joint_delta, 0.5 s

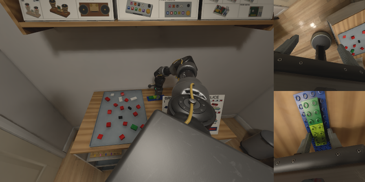R joints 83 81 -124 68 -51 13 38, 325 -734 24, 0 0 -100, 70 -72 0, 45. L joints 137 6 -134 68 -78 57 139, 586 182 484, 0 0 -100, 0 -100 0, 110. Torso joints 807. Base. Head -54 41. Camera 100 -72 691, 44 -61 -66, -81 -58 0

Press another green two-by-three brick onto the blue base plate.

R532517515517455484486501 L500502502503500498502500 B500500500 E501500
